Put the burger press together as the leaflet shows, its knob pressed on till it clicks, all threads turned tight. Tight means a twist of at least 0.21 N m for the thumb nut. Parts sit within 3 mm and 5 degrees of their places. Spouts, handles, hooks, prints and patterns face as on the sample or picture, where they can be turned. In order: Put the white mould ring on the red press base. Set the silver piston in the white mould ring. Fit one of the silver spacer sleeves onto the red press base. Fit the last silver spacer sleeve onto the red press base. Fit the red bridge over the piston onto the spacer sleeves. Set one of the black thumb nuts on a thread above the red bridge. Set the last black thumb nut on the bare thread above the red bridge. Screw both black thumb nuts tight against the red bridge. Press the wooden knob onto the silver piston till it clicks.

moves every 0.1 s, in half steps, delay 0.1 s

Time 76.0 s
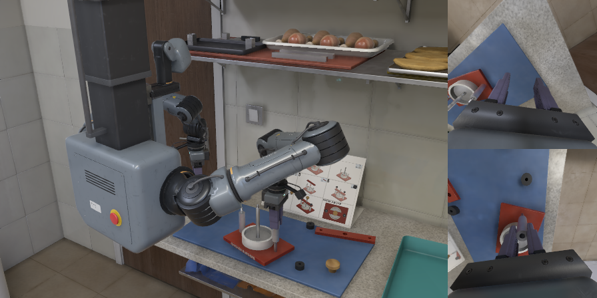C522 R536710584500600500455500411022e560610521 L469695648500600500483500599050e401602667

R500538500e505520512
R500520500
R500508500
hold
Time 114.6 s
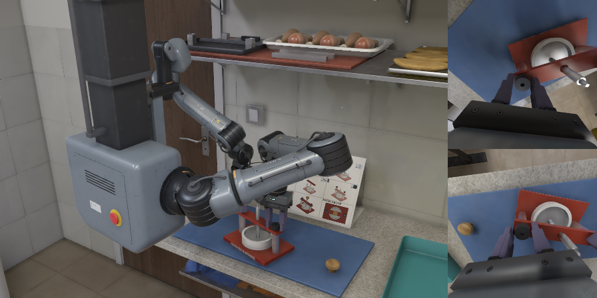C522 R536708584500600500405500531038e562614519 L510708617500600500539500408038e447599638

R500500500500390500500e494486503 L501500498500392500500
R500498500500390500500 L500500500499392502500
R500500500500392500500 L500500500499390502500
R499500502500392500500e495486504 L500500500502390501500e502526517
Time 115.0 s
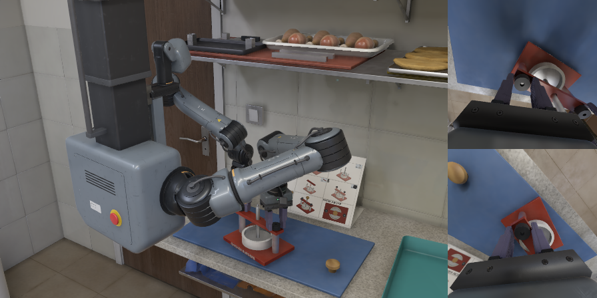C522 R536708584500600500413500450038e561612520 L510708617500600499595500467038e447606644

R500500500501390498500 L500500500502392501500
R501500498501390498500 L501500498500392500500
R500500500500392500500e494486503 L500500500500392500500e500528513
R500500500500392500500 L500500500500392500500
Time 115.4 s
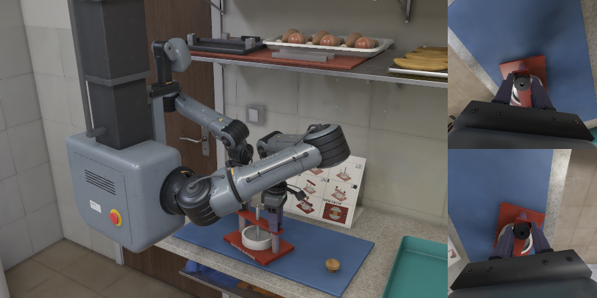C522 R536708584500600500479500402038e560609520 L510708617500600500588500548038e447612648

R502500501500392500500 L500500500500392500500e500510504
R500500500500392500500 L500500500500390500500e500502500
R500500500500390500500 L500500500500390500500e501498498
R500500500500390500500e503506499 L500500500500392500500e502502501
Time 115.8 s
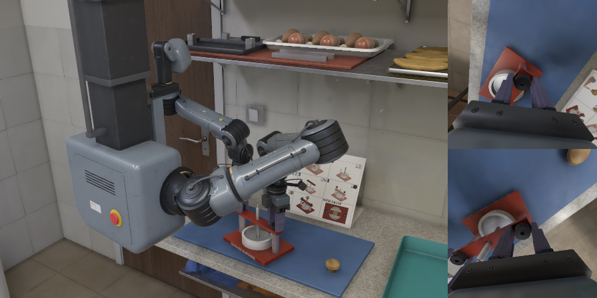C522 R536708584500600500558500418038e558607521 L510708617500600500523500597038e447614649

R499498502500392500500 L500500500500392500500
R500500500500398500483 L500502500500398500483
R500500500500436500500 L500502500499436502500e504512502
R501502498500482500500 L500502500500482500500
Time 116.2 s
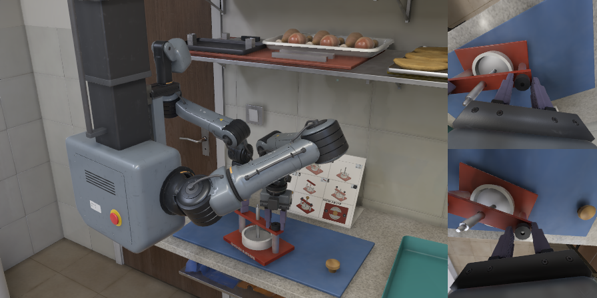C522 R536708584500600500598500482038e559607521 L510708617500600500449500586038e447617650

R500502500500540500500 L500500500500540500500
R500502500500588500500e504508497 L500500500500588500500
R500500500500606500500 L500500500500606500500
R500500500500608500500 L500500500500610500500e499470486
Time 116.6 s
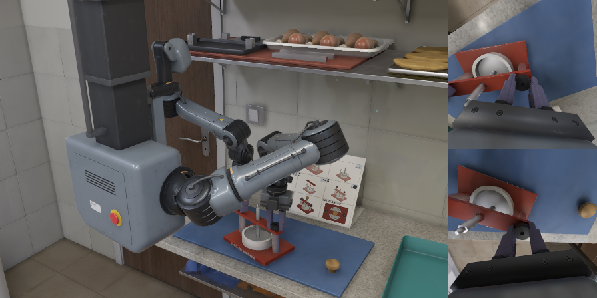C522 R536708584500600500583500445029e560609520 L510708617500600500487500599029e447614648

R500500500500608500500 L500500500500608500500
R500500500500610500500e503506499 L500500500500608500500
R500500500500610500500 L500498500500610500500
R500500500500610500500 L500498500500610500500e500468479
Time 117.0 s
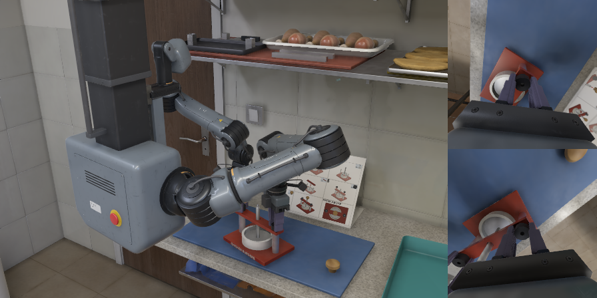C522 R536708584500600500515500401029e561611520 L510708617500600500564500576029e447607645

R500500500500608500500 L500498500500608500500
R500500500500608500500 L500498500500608500500e501468478
R500500500500610500500 L500498500500608500500
R500500500500608500500e503508499 L500498500499608502500e501470473
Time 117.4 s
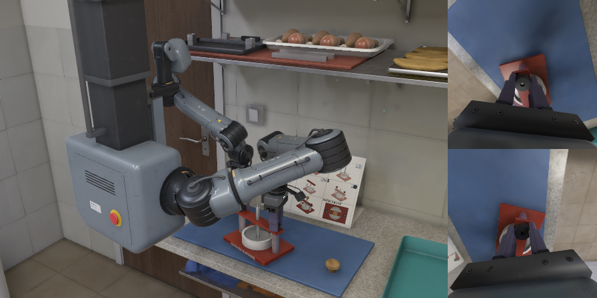C522 R536708584500600500437500422029e562615519 L510708617500600500600500504029e448601640

R500500500500608500500e500502500 L500498500499610502500
R500500500500610500500e495486502 L500498500499610502500
R500500500500610500500 L502498501499608502500
R500500500500610500500e502504501 L502498501499608502500e501488485
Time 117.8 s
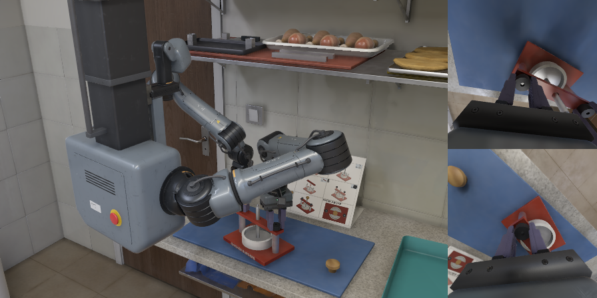C522 R536708584500600500400500494029e561614520 L509708617500600500570500428029e448595634

R500498500500608500500 L502498501499608502500e500500500
R500498500500600500500 L502498501499602502500e501502503
R500498500500562500500 L502498501500562500500
R500498500500522500500 L502498501500522500500
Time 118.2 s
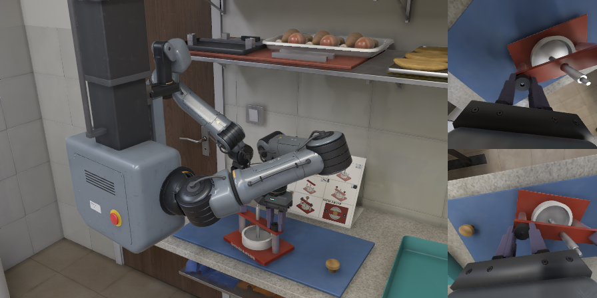C522 R536708584500600500424500564029e562615519 L509708617500600500501500400029e448595634

hold
hold
R500498500500502500510 L502498501500500500510
R500498500500496500508 L502498501500494500508
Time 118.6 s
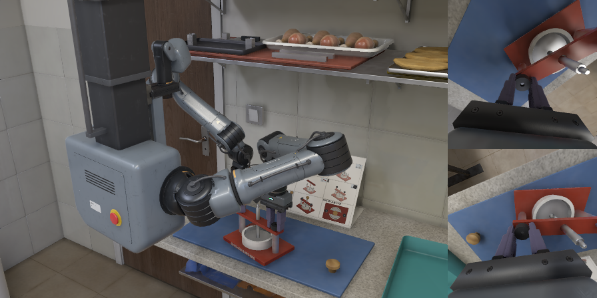C522 R536708584500600500427500568029e562615519 L509708617500600500496500400029e448594633

R500498500500456500500 L502498501500456500500
R500498500500414500500e496492503 L502498501500414500500
R502500501500396500500 L500498500499394502500
R500502500500392500500e495486502 L498500499499390502500
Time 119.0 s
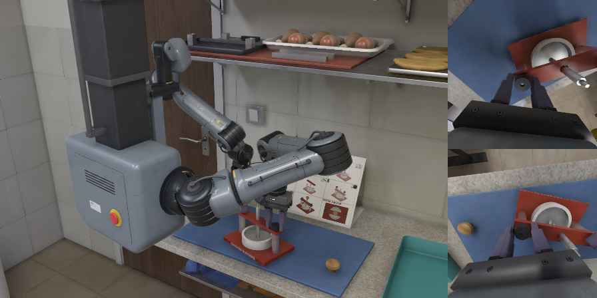C522 R536708584500600500405500531037e562614519 L510708617501600500539500408039e447599638

R500500500500390500500 L500502500502392501500
R500500500500390500500 L500502500502392501500
R500500500500392500500e495488504 L501500498500392500500e500528521
R500500500500392500500 L500500500500392500500
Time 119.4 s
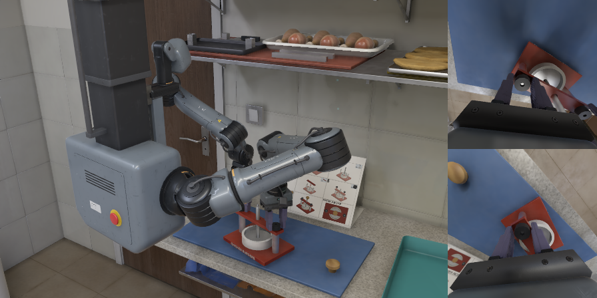C522 R536708584500600500413500450037e561612520 L510708617500600500595500467037e447605644

R500500500500390500500e494486503 L500500500500392500500
R500500500500390500500 L498500499500392500500
R500500500500392500500 L500500500500392500500e501522512
R500500500500392500500 L500500500500390500500
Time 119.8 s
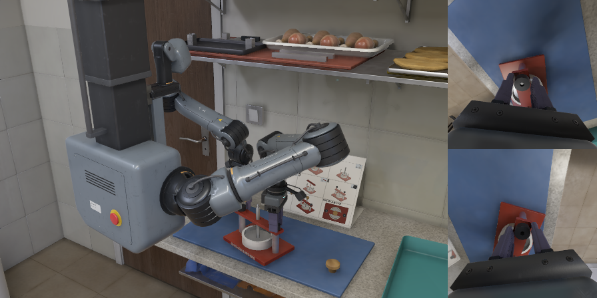C522 R536708584500600500479500402037e560609521 L509708617500600500588500548037e447611647

R500498500500392500500e492484502 L500500500500390500500e502522510
R500500500500390500500 L500500500499392502500e502506501
R500500500500390500500e504506497 L500500500500392500500e503502499
R500500500502392501500 L501500498500392500500e503502499
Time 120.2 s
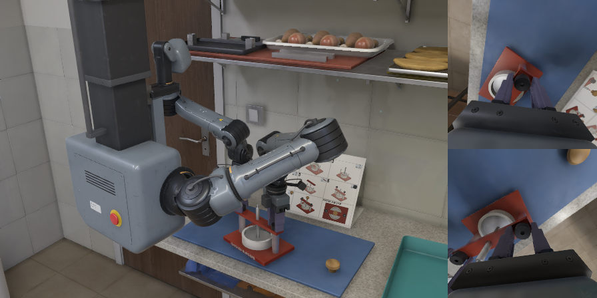C522 R536708584500600499558499419037e559607521 L510708617500600500524500597037e447614649

R500500500500392500500 L500502500500390500500
R500500500500398500483 L500500500500398500483e501518507
R502500501500436500500 L499500502500436500500
R500500500500484500500 L500500500500484500500
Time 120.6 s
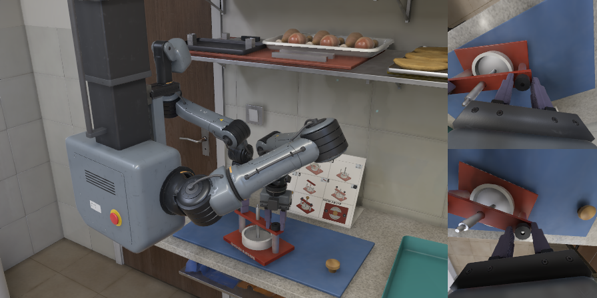C522 R536708584500600500598500482037e558607521 L510708617500600500449500586037e447617650

R500500500500540500500 L500502500500540500500
R500500500500586500500 L500500500500586500500
R500500500500606500500e505510496 L498500499500606500500e501470485
R500500500500608500500 L498500499500610500500
